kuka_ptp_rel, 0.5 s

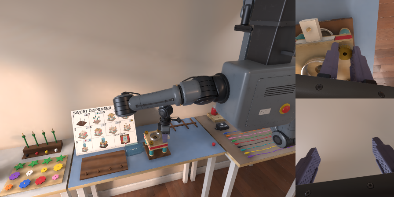R joints -10 6 1 138 -2 -20 -23, 513 -245 472, 95 6 30, 10 87 -49, 94. L joints 45 76 -73 134 -77 -26 -141, 263 330 128, 0 0 -100, -97 24 0, 24. Torso joints 508. Base. Camera -555 608 845, 88 -19 -44, -22 -98 -2

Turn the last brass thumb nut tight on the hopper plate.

R: PTP_REL {A1 -0.06, A2 -0.04, A3 -0.04, A4 0.03, A5 0.03, A6 0.01, A7 -0.05}
L: PTP_REL {A1 -0.21, A2 0.01, A3 0.20, A4 0.03, A5 -0.02, A6 -0.17, A7 -18.71}
L: GRIP(38.7)
